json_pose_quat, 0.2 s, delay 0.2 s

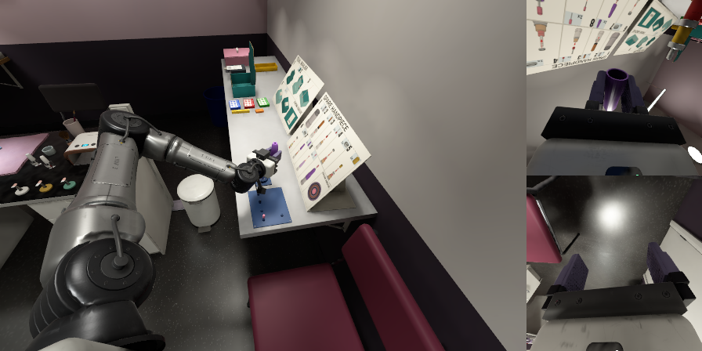R 443 -438 21, 0 0 -100, 0 -100 0, 94. L 475 579 174, 86 50 -14, -50 86 -1, 27. Base. Head 65 46. Camera 194 73 663, 30 63 -72, 91 -43 0
{"right": {"position": [0.443, -0.438, 0.021], "rotation": [0.001, 1.000, 0.000, 0.000], "gripper": 0.094}, "left": {"position": [0.475, 0.579, 0.174], "rotation": [0.634, -0.199, 0.729, 0.168], "gripper": 0.027}, "base": [0.000, 0.000, 0.000], "head": [1.132, 0.803]}

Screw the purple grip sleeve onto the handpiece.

{"left": {"position": [0.475, 0.577, 0.156], "rotation": [0.633, -0.193, 0.731, 0.168], "gripper": 0.000}}
